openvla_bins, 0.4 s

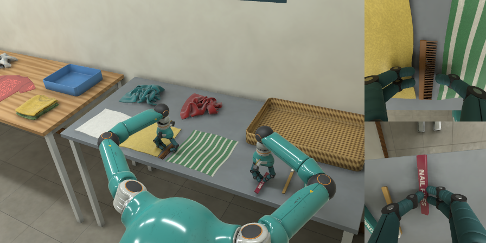R 344 244 1568, 9 82 57, -84 -24 48, 4, tips 0 -11 144, 12 10 145, -12 10 145. L -73 142 1839, 10 82 57, 83 25 -50, 35, tips 0 27 129, 12 -26 130, -12 -25 130. Base. Camera 1153, -10 -82 -56

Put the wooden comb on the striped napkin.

128 128 128 128 128 128 0 128 129 128 128 128 128 128 128 128 128 129 129 128 128 128 73 128 128 128 128 128 128 128 127 128 128 128 128
